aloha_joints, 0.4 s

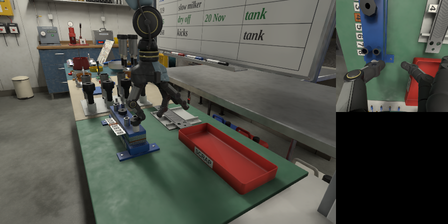R joints 2 61 -10 101 28 21 -26, 693 -114 122, 0 1 -100, 99 -14 0, 42, tips 0 -31 174, 30 125 157, 0 35 178, -30 125 157. Torso joints 749. Base. Camera 386 -614 380, 56 73 -40, 80 -60 1
[0.041, 1.057, -0.180, 1.770, 0.483, 0.360, -0.449, 0.28, 0.000, -0.031, 0.174, 0.030, 0.125, 0.157, 0.000, 0.035, 0.178, -0.030, 0.125, 0.157, 0.749, 0.000, 0.000, 0.000]

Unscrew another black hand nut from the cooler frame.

[0.099, 1.024, -0.137, 1.879, 0.481, 0.269, -0.490, 0.33, 0.000, -0.040, 0.177, 0.030, 0.124, 0.157, 0.000, 0.034, 0.178, -0.030, 0.124, 0.157, 0.749, 0.000, 0.000, 0.002]
